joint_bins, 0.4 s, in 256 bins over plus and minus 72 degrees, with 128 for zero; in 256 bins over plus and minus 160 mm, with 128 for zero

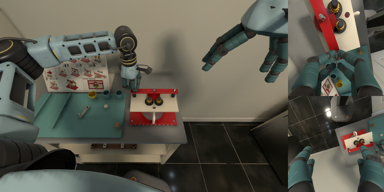R joints 152 29 -120 93 -38 95 142, 402 -119 420, 0 0 -100, 0 100 0, 112, tips 19 -66 131, 19 66 131, -19 66 131, -19 -66 131. L joints 99 50 -95 106 -82 88 -127, 463 184 192, 0 -4 -100, -100 4 0, 1, tips 19 10 131, 19 -7 131, -19 -7 130, -19 10 131. Torso joints 731. Base. Camera 124 22 586, 60 19 -78, 30 -95 0

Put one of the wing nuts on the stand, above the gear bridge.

129 129 128 129 128 128 128 255 128 128 128 128 128 128 128 128 128 128 128 128 132 128 128 129 130 130 170 22 128 131 128 128 124 128 128 124 128 128 132 128 128 128 128 128
